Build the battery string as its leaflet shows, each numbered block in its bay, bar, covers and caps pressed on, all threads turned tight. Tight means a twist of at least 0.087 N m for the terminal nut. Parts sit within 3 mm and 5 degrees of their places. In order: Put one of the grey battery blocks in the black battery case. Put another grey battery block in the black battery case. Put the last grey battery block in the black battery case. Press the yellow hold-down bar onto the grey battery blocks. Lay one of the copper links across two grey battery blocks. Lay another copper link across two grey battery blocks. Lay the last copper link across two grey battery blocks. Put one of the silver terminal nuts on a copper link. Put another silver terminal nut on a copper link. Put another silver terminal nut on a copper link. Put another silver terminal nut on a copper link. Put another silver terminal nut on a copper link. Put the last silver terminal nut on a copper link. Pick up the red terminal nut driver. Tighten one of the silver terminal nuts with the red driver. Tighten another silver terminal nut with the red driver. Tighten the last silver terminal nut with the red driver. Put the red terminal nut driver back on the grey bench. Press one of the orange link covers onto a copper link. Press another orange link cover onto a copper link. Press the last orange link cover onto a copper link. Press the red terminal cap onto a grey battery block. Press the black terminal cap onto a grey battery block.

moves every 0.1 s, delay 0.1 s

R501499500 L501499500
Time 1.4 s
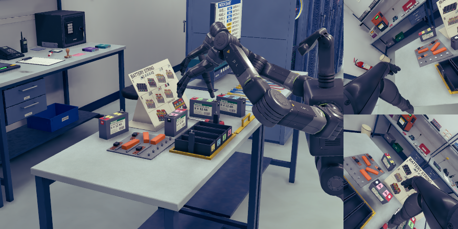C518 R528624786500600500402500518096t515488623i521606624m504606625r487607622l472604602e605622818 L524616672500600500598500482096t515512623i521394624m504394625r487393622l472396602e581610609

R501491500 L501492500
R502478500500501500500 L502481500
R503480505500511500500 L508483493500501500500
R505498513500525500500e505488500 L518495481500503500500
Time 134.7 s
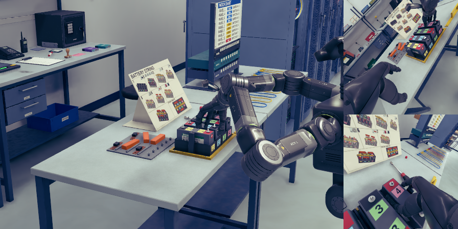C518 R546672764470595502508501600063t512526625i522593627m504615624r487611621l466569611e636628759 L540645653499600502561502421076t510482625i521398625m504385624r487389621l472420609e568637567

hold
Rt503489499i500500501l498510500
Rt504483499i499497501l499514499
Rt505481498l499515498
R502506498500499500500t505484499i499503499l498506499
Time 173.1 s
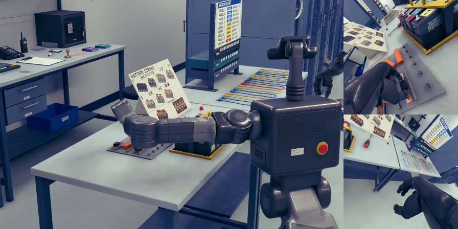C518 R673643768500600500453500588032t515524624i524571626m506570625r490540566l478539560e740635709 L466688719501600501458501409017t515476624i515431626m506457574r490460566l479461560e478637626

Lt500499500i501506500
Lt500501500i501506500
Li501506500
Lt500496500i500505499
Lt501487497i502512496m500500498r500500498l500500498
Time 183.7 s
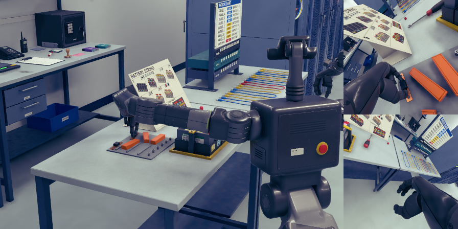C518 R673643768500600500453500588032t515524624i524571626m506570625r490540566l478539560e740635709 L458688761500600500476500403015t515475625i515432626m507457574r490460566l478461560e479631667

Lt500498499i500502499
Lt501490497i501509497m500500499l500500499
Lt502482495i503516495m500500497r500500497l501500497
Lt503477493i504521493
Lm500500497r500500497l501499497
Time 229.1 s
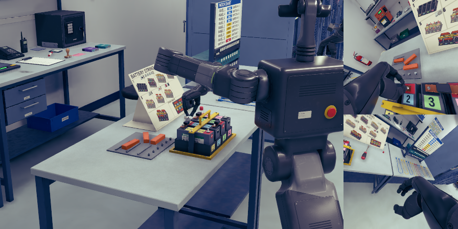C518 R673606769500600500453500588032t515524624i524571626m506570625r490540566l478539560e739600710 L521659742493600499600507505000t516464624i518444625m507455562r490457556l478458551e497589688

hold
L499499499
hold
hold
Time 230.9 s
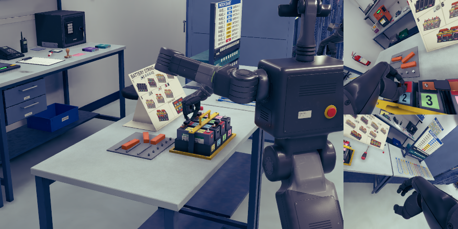C518 R673606768500600500453500588032t515524624i524571626m506570625r490540566l478539560e739600709 L521664742493600500600507499000t517464624i518444625m507455562r490457556l478458551e498590690

L499500499501525500500
L499500499500526500500e489493483
L499500499500524500500
L499499499501515500500
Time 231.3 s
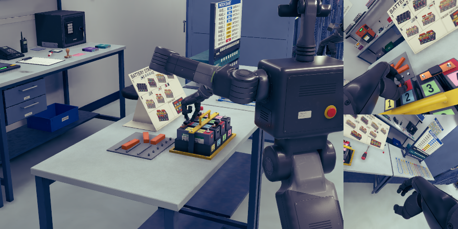C518 R673606768500600500453500588032t515524624i524571626m506570625r490540566l478539560e739600709 L521664742494600503593507464000t518464624i518444625m507455562r490457556l478458551e493588684

hold
L499499500500501500500
hold
hold
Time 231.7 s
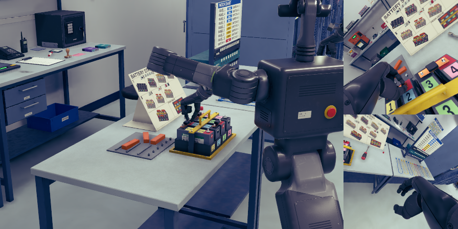C518 R673606768500600500453500588032t515524624i524571626m506570625r490540566l478539560e739600709 L521664742494600503589507456000t518464624i518444625m507455562r490457556l478458551e491587680

L499499499500508500500
L499500499500515500500
L499500499500518500500
L499500499500517500500e492498485
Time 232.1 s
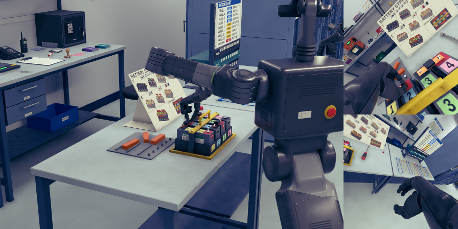C518 R673606768500600500453500588032t515524624i524571626m506570625r490540566l478539560e739600709 L521664742494600504582507444000t518464624i517444625m507455562r490457556l478458551e490587678

L499500499501517500500
L499500499501516500500
L499500499500510500500
hold
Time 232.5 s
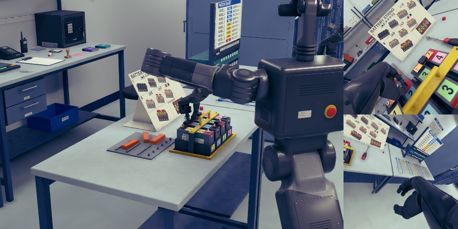C518 R673606768500600500453500588032t515524624i524571626m506570625r490540566l478539560e739599709 L521665742495600506567508426000t518464624i517444625m507455562r490457556l478458551e486587671

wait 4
L499501499
hold
hold
Lt500488496i501511496
Lt500496499i500504499
Lt500501500i500499500
Lt500501500i500499500
Lt500502500i500498500
Lt500503500i500498500
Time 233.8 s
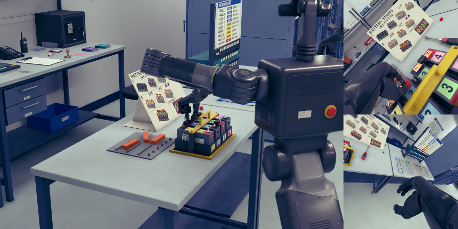C518 R673606768500600500453500588032t515524624i524571626m506570625r490540566l478539560e739599709 L521665742495600506566507425002t518465624i517442626m507455562r490457556l478458551e486587670

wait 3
Lt500501500
L499497499
L499487499
L497476498t499500500i499498500m500501502r500501502l500501501e498487490
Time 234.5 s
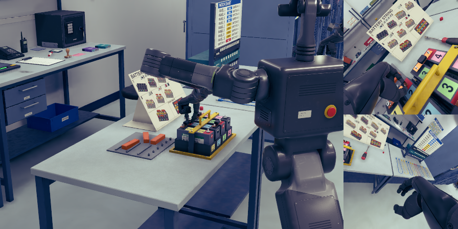C518 R673606768500600500453500588032t515524624i524571626m506570625r490540566l478539560e739599709 L520665741495600505566507426006t518468624i517441626m507455562r490457556l478458551e486587670

L486473492500502499500t498500500m500501507r500502503l501502503e493488475
L473478484500504499500i499498500m500501507r500503505l501502506e487498458
L459491476500505500500t498500501i499499500m500500504r500501506l500500504e482515442
L451506471500505500500m500500502l500500502
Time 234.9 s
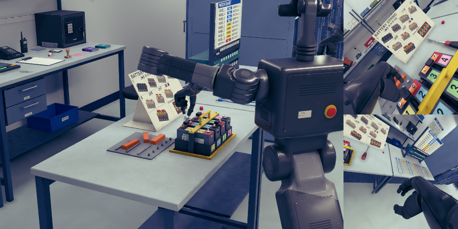C518 R673606768500600500453500588032t515524624i524571626m506570625r490540566l478539560e739599709 L515655739496600506564507424006t517468624i516439626m507456568r490459560l479460554e483584660

L452522472500505500500t499500500m500500502r500500504l500500502
L457535476500505500500r500500502e495527453
L465544480500504500500m499500502r500500502
L471544484500503500500m499500502r500500501l501500501
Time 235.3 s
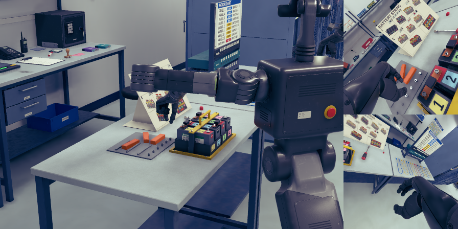C518 R673606768500600501453499588032t515524624i524571626m506570625r490540566l478539560e739600709 L496663728497600506558507419006t516468624i516438626m507456571r490460565l478460558e478595636

L479536489500503500500m500500502
L486525492m500500502
L494512496m500500502l500501501
hold
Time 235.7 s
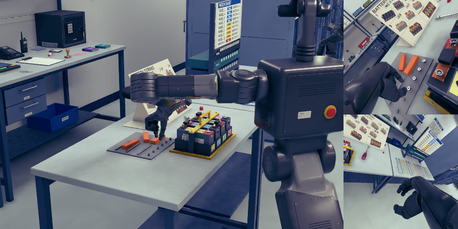C518 R673606768500600501453500588032t515524624i524571626m506570625r490540566l478539560e739600709 L486678722497600506555506417006t515469624i516438626m506456573r490460566l479460559e478600630

L500499500
hold
hold
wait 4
L501506501t499502500i499498500
